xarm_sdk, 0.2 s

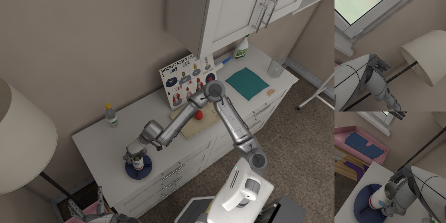R 567 104 139, 1 -1 -100, 41 91 -1, 67, tips 12 9 134, 25 92 135, 7 92 135, -11 43 71. L 545 406 320, 94 -35 5, -34 -94 -3, 104, tips 9 10 133, 25 -112 135, 7 -113 135, -11 -113 131. Base. Camera 139 393 1333, 35 -43 -83, -76 -65 2
right.set_servo_cartesian([567.3, 104.2, 139.0, -179.5, 0.7, 156.0])
right.set_gripper_position(547)
right.move_thumb(11.8, 9.1, 133.9)
right.move_index(25.2, 92.0, 135.3)
right.move_middle(6.9, 92.2, 135.2)
right.move_ring(-10.6, 43.5, 71.1)
left.set_servo_cartesian([544.9, 406.4, 319.8, -32.0, -86.6, -168.2])
left.set_gripper_position(850)
left.move_thumb(8.8, 9.9, 133.1)
left.move_index(24.9, -112.5, 134.8)
left.move_middle(6.5, -112.5, 135.3)
left.move_ring(-11.4, -113.2, 131.3)
base.move(0.0, 0.0, 0.0)

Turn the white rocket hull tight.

right.set_servo_cartesian([568.0, 103.9, 139.1, -179.4, -0.1, 176.5])
right.set_gripper_position(548)
right.move_thumb(12.0, 9.2, 133.9)
right.move_middle(7.0, 92.6, 135.6)
right.move_ring(-10.6, 43.2, 70.4)
left.set_servo_cartesian([545.0, 406.4, 319.6, -32.7, -86.5, -167.5])
base.move(0.0, 0.1, 0.0)
